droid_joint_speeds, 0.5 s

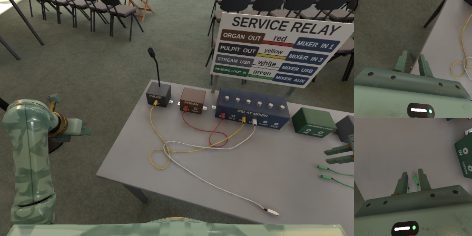R joints 2 66 1 66 122 -96 -64, 349 -580 83, 15 38 -91, 91 -41 -3, 28. L joints 9 15 14 123 72 -137 49, 418 352 145, 39 -1 -92, -1 -100 1, 31. Torso joints 409. Base. Head 0 52. Camera 118 0 619, 61 0 -79, 0 -100 0

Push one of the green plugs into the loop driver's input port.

[0.33, -0.17, -0.13, -0.53, -0.12, -0.21, -0.52, 0.75, 0.00, 0.00, 0.00, 0.00, 0.00, 0.00, 0.00, 0.72, 0.000, 0.000, 0.000, 0.000, 0.00, 0.00]
